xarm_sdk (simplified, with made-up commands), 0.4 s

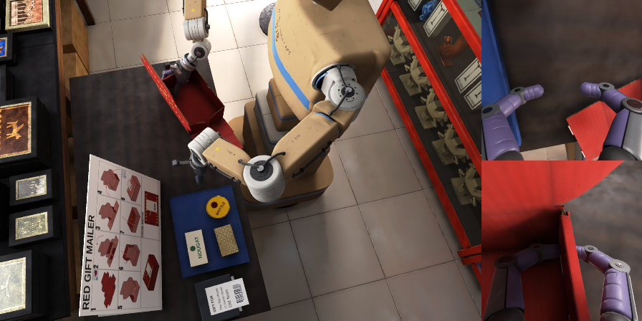R 507 -128 20, 70 14 -70, 19 -98 0, 5, tips 0 -9 129, 0 13 130. L 446 226 28, 17 -17 -97, 0 -99 17, 46, tips 0 31 130, 0 -31 131. Base. Camera 441 700 1191, -13 -38 -92, -97 23 4
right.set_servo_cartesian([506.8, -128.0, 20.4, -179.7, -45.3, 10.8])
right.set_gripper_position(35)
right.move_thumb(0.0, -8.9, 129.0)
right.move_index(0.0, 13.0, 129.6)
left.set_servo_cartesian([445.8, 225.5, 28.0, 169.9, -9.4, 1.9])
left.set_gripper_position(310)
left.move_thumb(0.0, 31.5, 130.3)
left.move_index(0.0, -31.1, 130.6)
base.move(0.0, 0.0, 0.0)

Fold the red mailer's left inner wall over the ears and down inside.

right.set_servo_cartesian([503.6, -126.4, 21.1, -180.2, -45.9, -3.1])
right.set_gripper_position(0)
right.move_thumb(0.0, 1.8, 121.1)
right.move_index(0.0, -5.3, 118.5)
left.set_servo_cartesian([445.5, 225.5, 27.8, 169.6, -9.9, 1.6])
left.set_gripper_position(311)
left.move_index(0.0, -31.6, 131.0)
